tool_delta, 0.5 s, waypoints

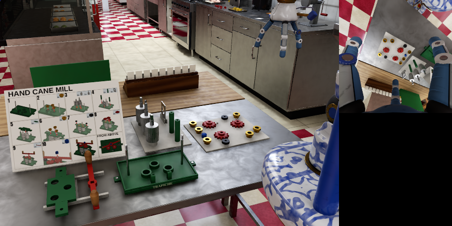R 380 275 1062, 0 100 0, -94 0 -33, 142, tips 0 -82 147, 71 41 147, -71 41 147. Base. Camera 689, -1 44 90, 100 1 0

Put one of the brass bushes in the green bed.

R500501500500500500500 B529560626
